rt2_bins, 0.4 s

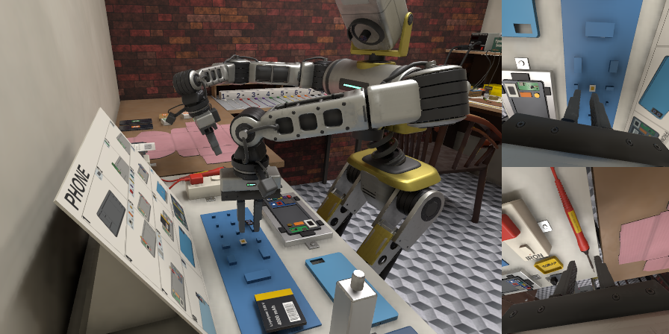R 465 -157 87, -34 4 -94, -11 -99 0, 33. L 517 205 46, -1 -5 -100, 96 -29 1, 19. Base. Camera 743 719 409, -38 -84 -39, -91 41 0

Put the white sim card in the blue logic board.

0 128 128 128 128 128 128 178 138 137 128 135 128 160 212 128 128 128
